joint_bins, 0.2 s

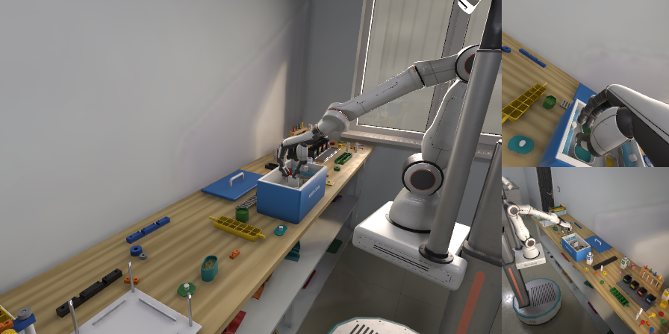R joints -19 -17 140 -29 19 27, 495 142 211, 10 2 -100, 99 14 10, 20, tips 21 46 176, 34 87 178, 9 87 177, -14 57 94, -30 55 85. Torso joints 568. Base. Camera -205 1085 666, 65 -67 -35, -71 -70 2

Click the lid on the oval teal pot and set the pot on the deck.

118 127 130 84 137 182 36 128 128 128 128 128 128 128 128 128 128 128 128 128 128 128 128 128 128 128
